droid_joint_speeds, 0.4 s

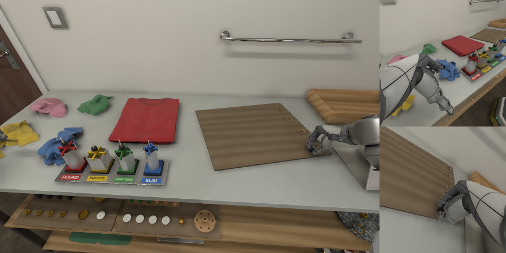R joints 77 113 -123 117 19 -20 98, 466 -609 28, 5 4 -100, 94 -35 3, 9, tips 16 38 134, 25 63 135, 7 63 135, -11 44 63. L joints 42 64 -7 70 103 -92 -14, 640 489 147, -26 -42 -87, -85 53 0, 104, tips 9 10 133, 25 -112 135, 7 -113 135, -11 -113 131. Torso joints 628. Base. Head -15 40. Camera 136 -22 537, 74 -20 -64, -26 -97 0

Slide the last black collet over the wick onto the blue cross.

[0.02, 0.04, 0.18, 0.21, 0.34, -0.23, -0.28, 1.00, 0.000, 0.000, 0.000, 0.000, 0.000, 0.000, 0.000, 0.000, 0.000, 0.000, 0.003, -0.007, 0.00, 0.00, 0.00, 0.00, 0.00, 0.00, 0.00, 0.00, 0.000, 0.000, 0.000, 0.000, 0.000, 0.000, 0.000, 0.000, 0.000, 0.000, 0.000, 0.000, 0.000, 0.000, 0.000, 0.000, 0.00, 0.00]
